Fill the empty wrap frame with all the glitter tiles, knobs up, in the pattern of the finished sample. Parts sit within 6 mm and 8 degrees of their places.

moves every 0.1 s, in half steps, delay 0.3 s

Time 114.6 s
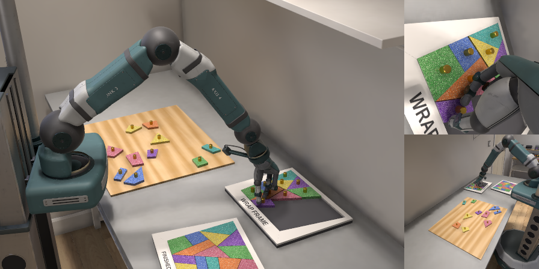C527 R541735603496592460568532566012t519514625i521542617m505540564e471609590

R462478544502496501500i500501501
R443492566504496501500
R428498584505494504500
R418500595505492504500
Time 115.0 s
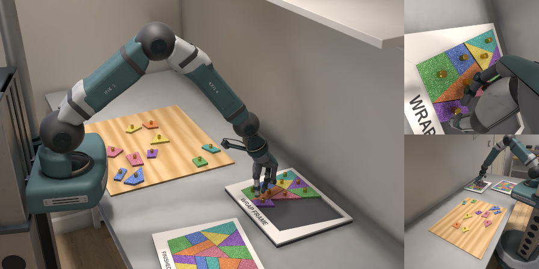C527 R539730605496592461568531566012t519514625i521542617m505540564e467605591

R414500600505490504500
R413500602505490504500
R413500602504490506500
R412500604504488506500
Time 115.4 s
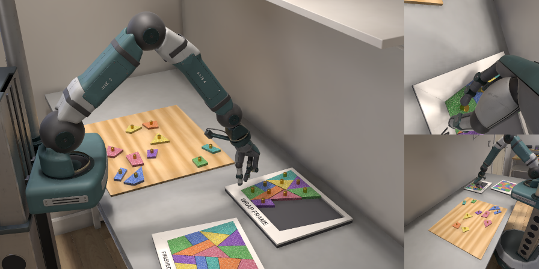C527 R525729621496593464564530571013t519514625i521543618m505540564e461601598

R412500606504488506500
R412500606504488506500
R412500604504488506500
R410500603504488506500
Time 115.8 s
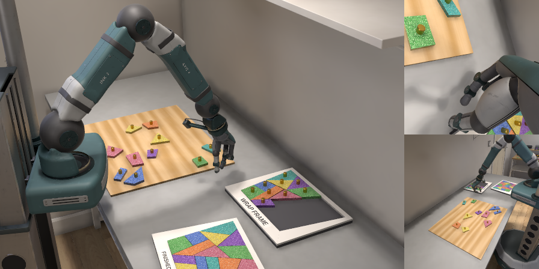C527 R507729642496594467557530577013t519514625i521543618m505540564e453598607

R410500603504488506500
R410500603504488506500
R410500605504488506500
R410500603502490507500
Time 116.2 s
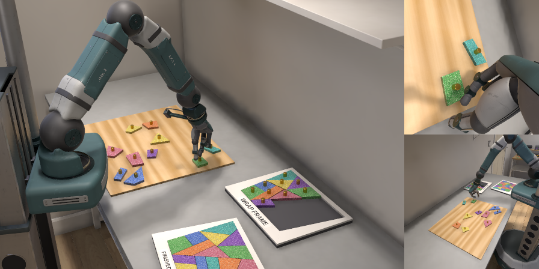C527 R489729663495595469548530582013t519514625i521543618m505540564e445598617

R410500603502490507500
R410500603502492505500
R409502601502492505500
R411500601502494507500
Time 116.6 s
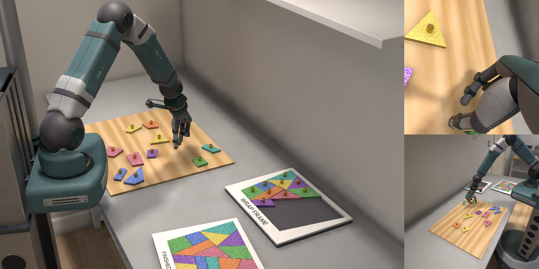C527 R471729684493595470540530587013t519514625i521543618m505540564e437601627

R411500601502494507500
R412500600502496505500
R413502598502496505500
R416502595500498506500
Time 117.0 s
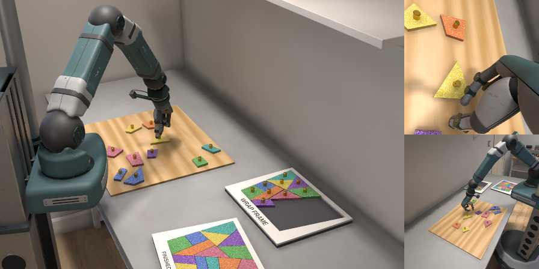C527 R453729705491595470533531589013t519514625i521543618m505540564e429606637

R426506585
R441510568500500504500
R461512543
R479512522
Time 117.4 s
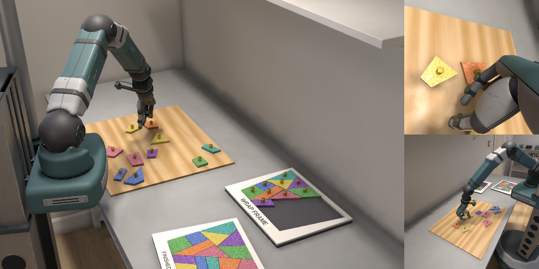C527 R435729726487595470529532590013t519514625i521543618m505540564e421616647

R493508508
hold
hold
hold
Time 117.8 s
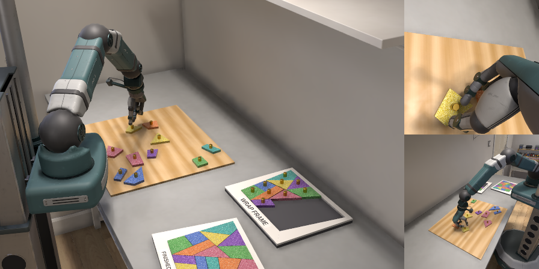C527 R427732736485594470528533590013t519514625i521543618m505540564e417624652

R498504499
R498510499
R498516499
R500518500
